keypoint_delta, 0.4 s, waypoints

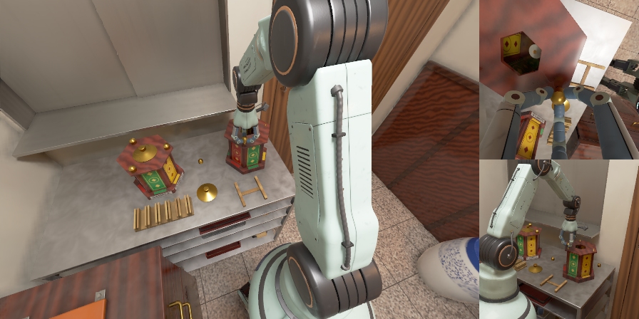R 20 537 532, 0 100 0, 8 0 -100, 18, tips 0 -18 145, 14 8 144, -14 8 144. Base. Head -34 51. Camera 756, 0 78 62, 100 0 0

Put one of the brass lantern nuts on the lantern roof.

R500511500501499486499499515t500512494i487491492m514491492 B500500500 E501500
